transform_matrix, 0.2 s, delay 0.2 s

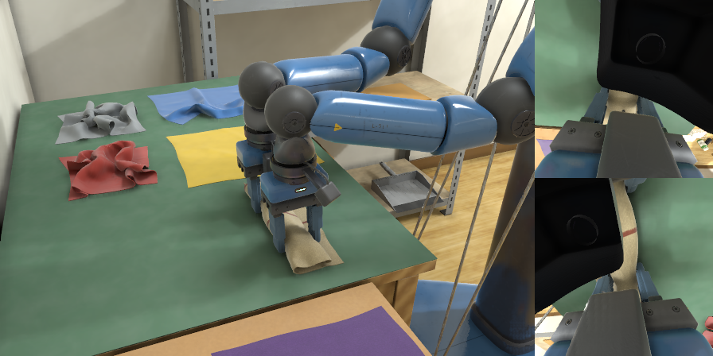R 535 -47 817, -5 0 -100, 100 -3 -5, 42. L 535 73 817, -5 0 -100, -100 3 5, 52. Base. Camera 808 668 1312, -30 -81 -50, -93 36 -2
right matrix: 0.027 0.999 -0.047 0.535 1.000 -0.027 0.002 -0.047 0.001 -0.047 -0.999 0.817; gripper: 0.042
left matrix: -0.028 -0.998 -0.053 0.535 -1.000 0.028 0.000 0.073 0.001 0.053 -0.999 0.817; gripper: 0.052
base: 0.000 0.000 0.000

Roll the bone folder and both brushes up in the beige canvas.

right matrix: 0.034 0.998 -0.048 0.535 0.999 -0.033 0.003 -0.047 0.001 -0.048 -0.999 0.817; gripper: 0.038
left matrix: -0.028 -0.998 -0.051 0.535 -1.000 0.028 0.003 0.073 -0.001 0.051 -0.999 0.817; gripper: 0.045
